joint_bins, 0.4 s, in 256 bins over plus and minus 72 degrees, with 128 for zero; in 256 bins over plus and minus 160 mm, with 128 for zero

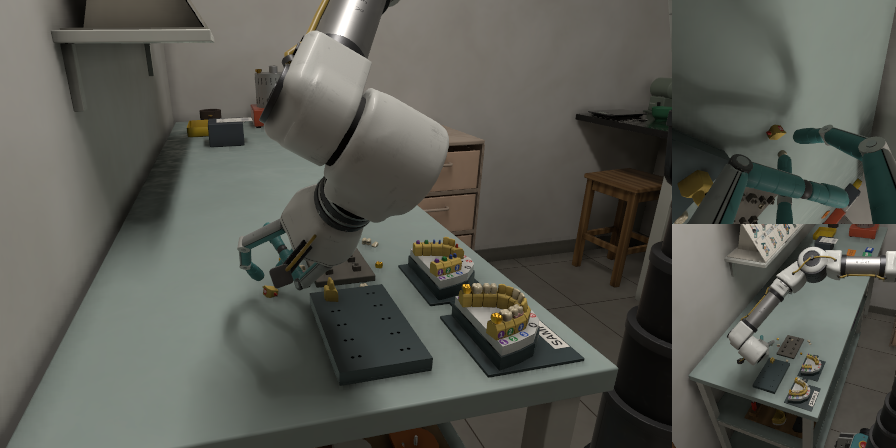R joints 93 -9 -126 63 -105 93 -42, 600 -35 30, 32 -66 -68, 30 -61 73, 46, tips 0 53 154, 15 9 199, -15 9 199. Torso joints 402. Base. Camera 606 518 311, -15 -92 -36, -99 16 -1

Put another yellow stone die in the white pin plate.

128 128 129 128 127 129 128 71 128 128 128 130 129 128 126 129 128 128 128 128 128
